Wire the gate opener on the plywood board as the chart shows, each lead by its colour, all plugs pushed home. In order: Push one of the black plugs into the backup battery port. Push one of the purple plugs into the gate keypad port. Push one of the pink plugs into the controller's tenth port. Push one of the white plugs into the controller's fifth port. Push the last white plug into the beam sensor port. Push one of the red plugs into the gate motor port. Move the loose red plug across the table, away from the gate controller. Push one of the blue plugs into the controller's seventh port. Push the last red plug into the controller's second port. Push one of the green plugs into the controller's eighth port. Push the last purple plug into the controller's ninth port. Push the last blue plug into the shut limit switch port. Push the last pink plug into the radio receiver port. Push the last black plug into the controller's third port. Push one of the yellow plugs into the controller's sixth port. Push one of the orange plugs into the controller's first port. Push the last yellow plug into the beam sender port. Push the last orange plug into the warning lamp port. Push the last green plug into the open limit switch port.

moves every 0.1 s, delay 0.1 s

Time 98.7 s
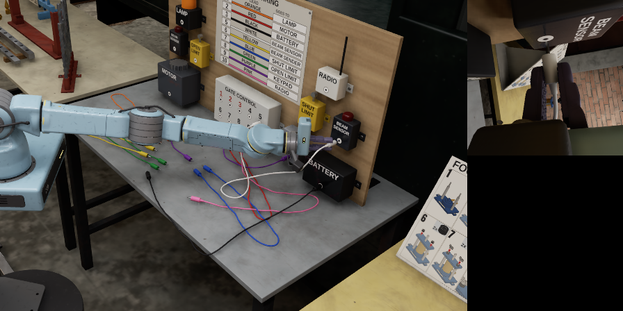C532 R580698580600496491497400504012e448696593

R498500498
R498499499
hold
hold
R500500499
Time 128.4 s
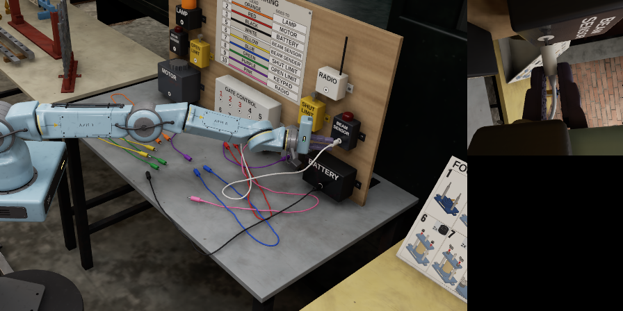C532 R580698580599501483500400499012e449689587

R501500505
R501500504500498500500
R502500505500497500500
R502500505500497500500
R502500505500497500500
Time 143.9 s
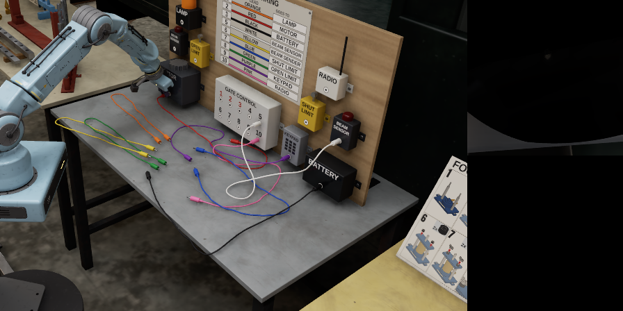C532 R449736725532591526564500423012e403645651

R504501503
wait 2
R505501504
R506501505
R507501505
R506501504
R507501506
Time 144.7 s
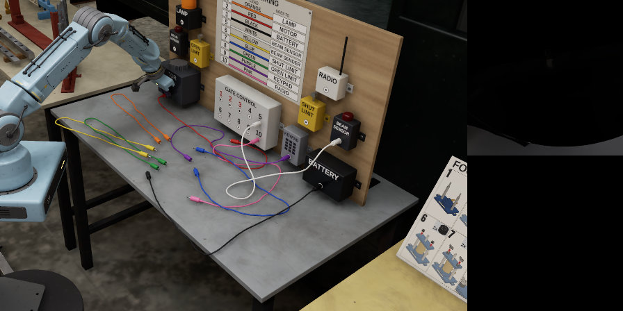C532 R449736726532591526564500423012e404646651

R508501507
R506501505
R503501502
R503501501
hold
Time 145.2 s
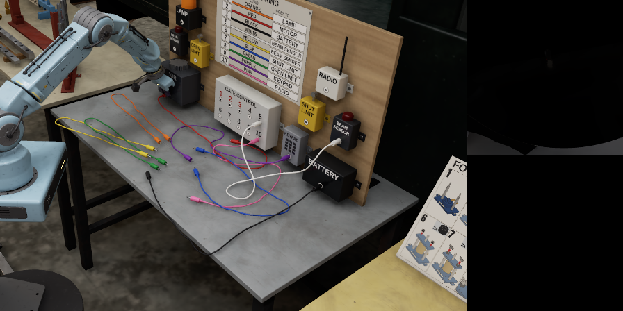C532 R450736726532591526564500423012e403646651

hold
R500500500500500500500
hold
hold
hold
R500501500500500500512
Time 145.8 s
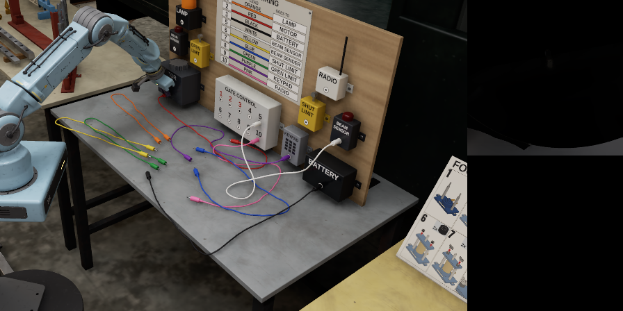C532 R450736726532591526564500423012e403646651

hold
hold
R501500500
R499497499
R496492497501500499500
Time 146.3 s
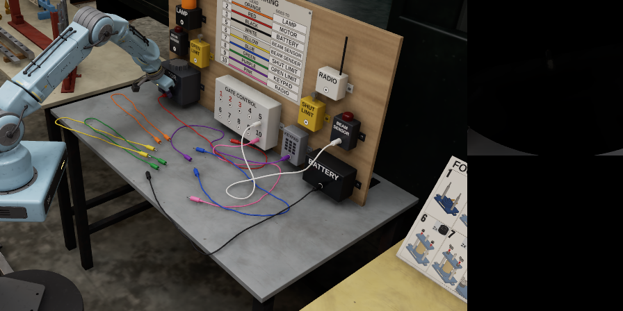C532 R449736726532591526564500423024e403645651

R495487490
R501483478500502500500
R513484467500504500500
R527490461500507500500
R536495458500510500500
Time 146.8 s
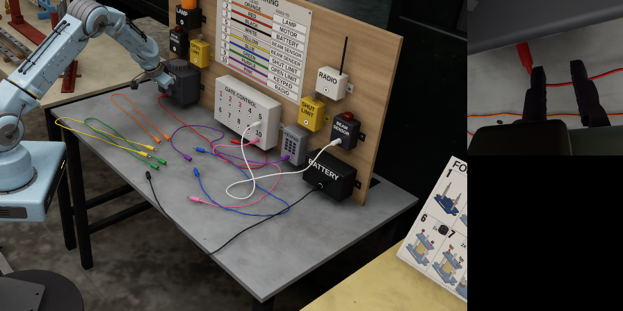C532 R454729713534590525559500419024e403635643

R539498457500512500500
R539498458500512500500
R541499458499512500500
R540499459500512500500
R541500459500512500500
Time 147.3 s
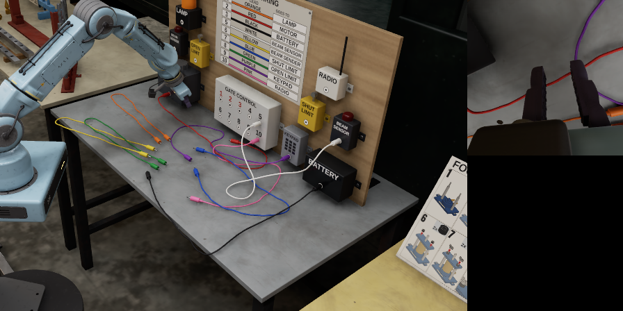C532 R475728689539590517539500408024e411633632

R541501459500512500504
R541503459500512500500
R540505461500511500500
R538508465500509500500
R532510472500506500500
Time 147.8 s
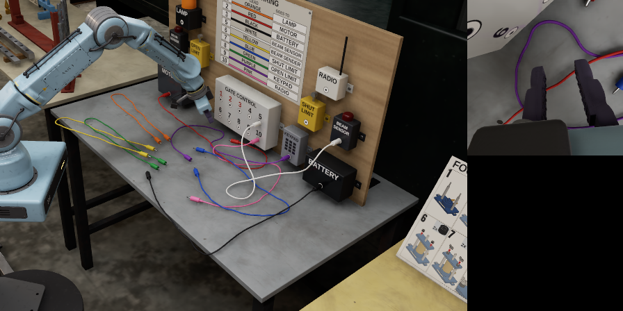C532 R497730667541591509520500402028e421638623

R521510483
R511509492
R505505498
hold
hold
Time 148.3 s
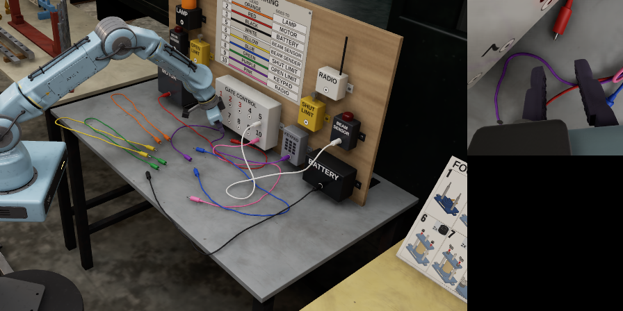C532 R503734662542591508517500402028e425642621

R504504500500502498500
R511509500500503495500
R517515501501505491500
R519518500502507489500
R517519500501505492500
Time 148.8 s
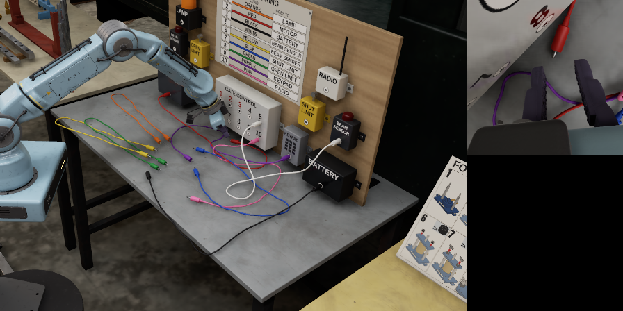C532 R510740662552585505510500400028e425648628

R514516500500502496500
R510511500500501498500
R505507501
hold
R501501500
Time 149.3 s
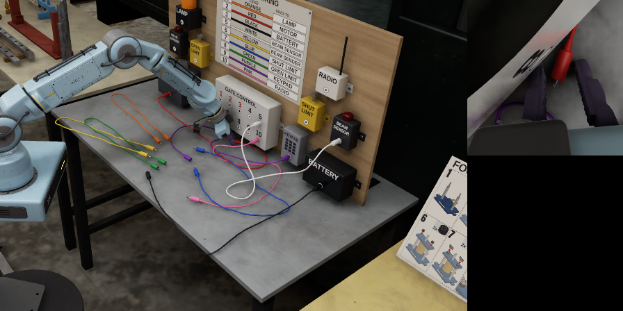C532 R514745662556583504508500400028e427655631

hold
R500501500500500500472
hold
hold
hold
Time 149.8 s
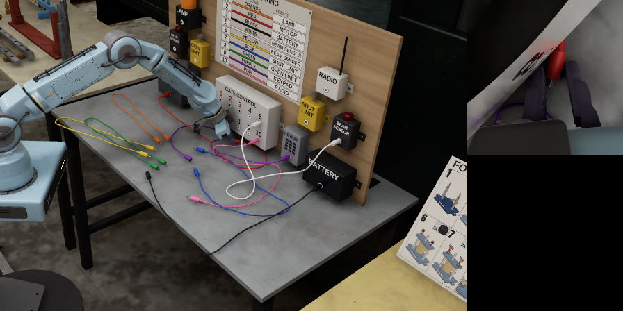C532 R514745662556583504508500400013e427655631

hold
hold
hold
hold
hold
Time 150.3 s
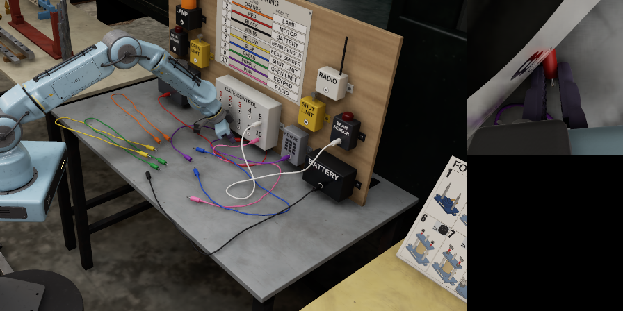C532 R514745662556583504508500400012e427655631

R493498498
R484494495500501500500
R473487494500505500500
R465482495500510500500e470472516
R459483498500516500500
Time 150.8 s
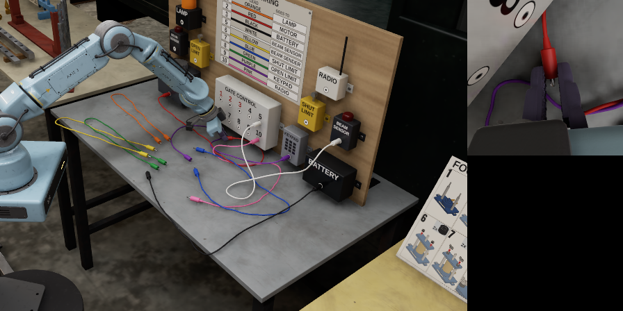C532 R503740660556583500500500400012e418645636

R458488500499520500500
R455496503499522500500
R455502504500522499500
R461511504500519499500
R468517503499514500500
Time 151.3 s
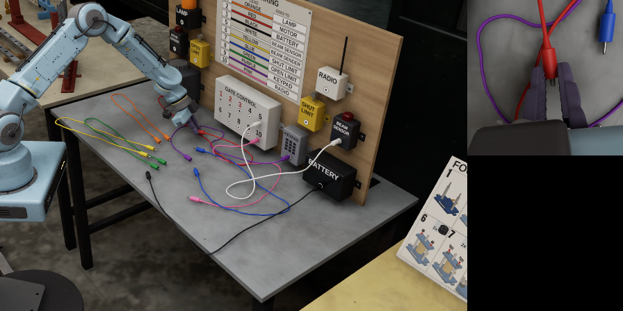C532 R480740662553583480463501407012e397641653

R479517502
R488512502500502500512
R495507500
hold
hold
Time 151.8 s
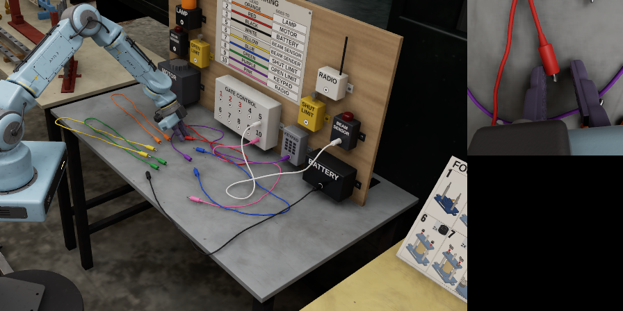C532 R474745662551583476457500409024e393645658

R500499500
R501495502
R501491503
R501493502
hold
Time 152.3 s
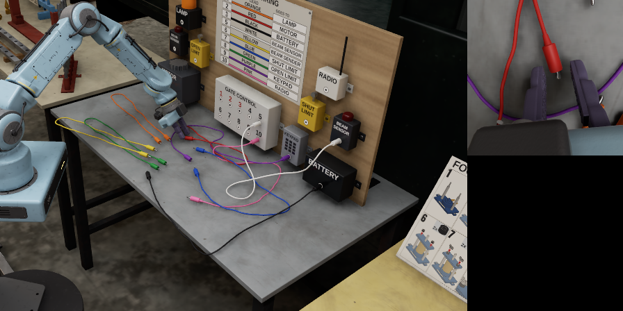C532 R474743663551583476458500409024e393643657

hold
hold
R496493501500499500500
R493485502500496501500
R494481501500487502500
R498482499500477502500
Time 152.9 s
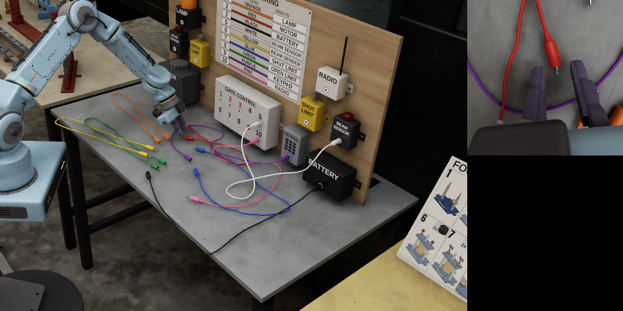C532 R472738664552583479463500407024e391637654

R501485497501471503500
R503488496501470503500
R505491495500469503500
R505493495500470503500
R506494494500473503500
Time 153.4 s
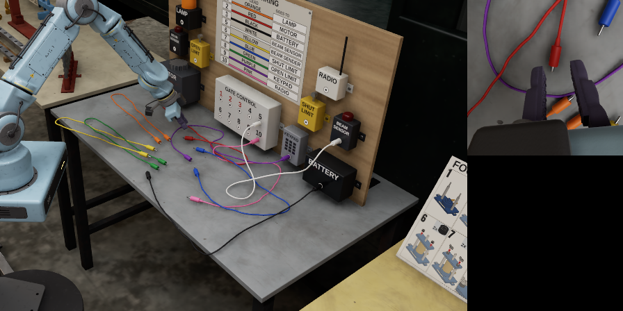C532 R473731662551586508517499402024e400625633

R505496494500476502500
R504496495500477502500e528496454
R505497495499478502500e528500453
R505497495499478502500e529505451
R505498494499478502500e529509448
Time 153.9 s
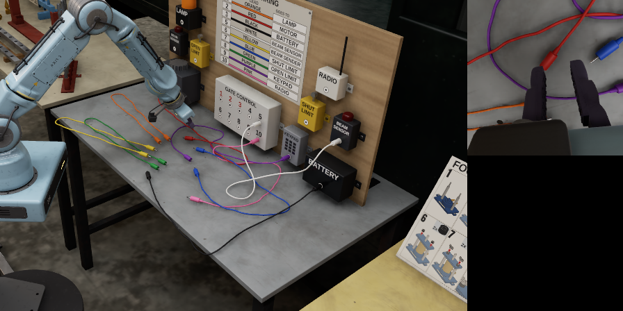C532 R476729659540588527559499419024e415624608

R505498493499476503500e530515447
R506498493499474503500e530521445
R506498492499472502500e529527446
R507498491499470501500
R507498490498470501500
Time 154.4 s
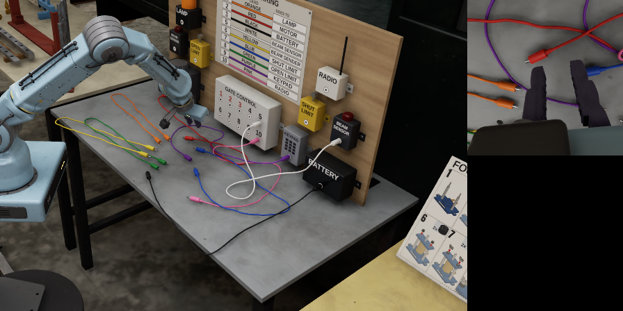C532 R479727654520590539590499456024e430636579

R507498490498469501500
R507498490498469501500
R507499490498469501500
R507500490498469500500
R507500489498469499500
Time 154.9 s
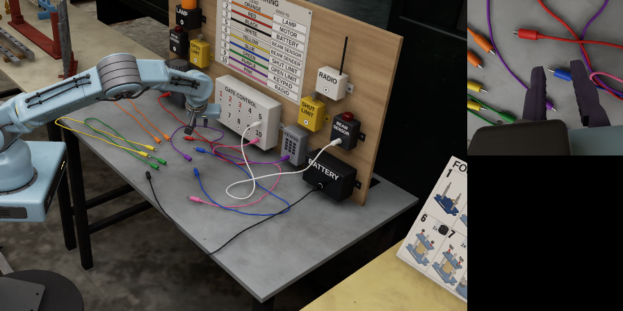C532 R483726648495592540599500513024e438651569

R508499489497469499500
R508499489497469499500
R508500489498469499500
R508501488498469499500
R510502487498471498500
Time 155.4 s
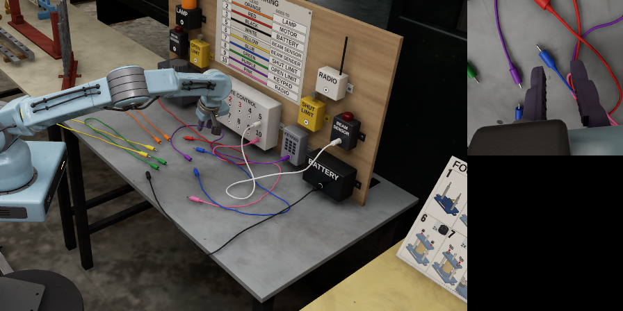C532 R487726642477594526575500567024e442658576

R510504486499475498500
R508509489500483499500
R505511494500492500500
R502508497
hold
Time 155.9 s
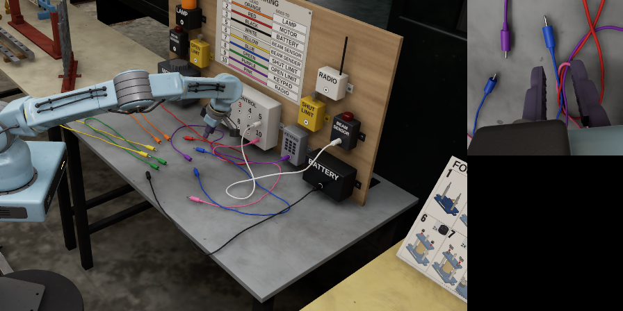C532 R491730636471594516549500587024e444662579

hold
hold
R498506501500500501500
R495514502501499503500e504513497
R492523504503499506500
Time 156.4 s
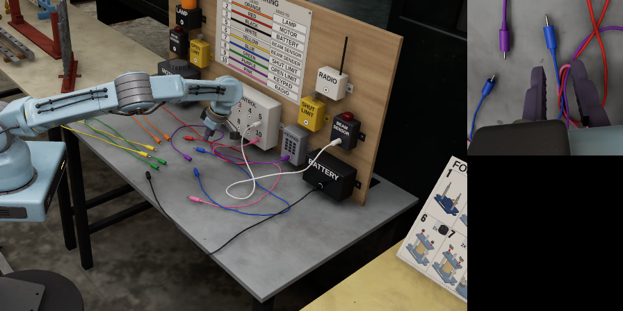C532 R490733637470594517549500587024e444665578

R489528504504499508500
R490526505503499506500
R492522504
R494515502501500501500
R496509501
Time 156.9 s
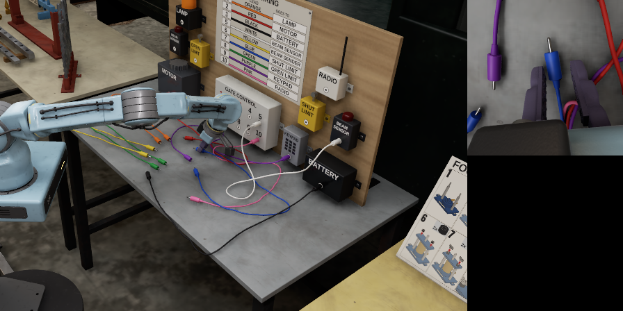C532 R485745639462590520548500588024e447674578

R499504501
hold
hold
R499503500500500500476
hold
hold
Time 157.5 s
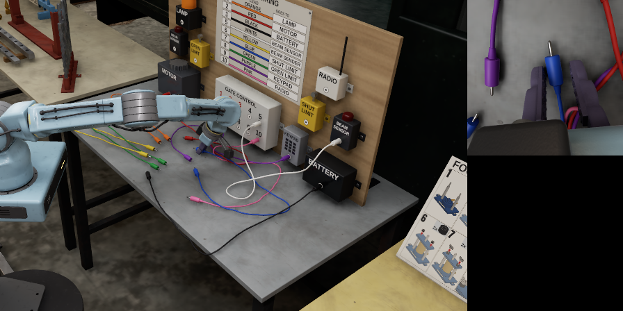C532 R485746639462590522548499588021e447674577

hold
hold
R499502500
hold
hold
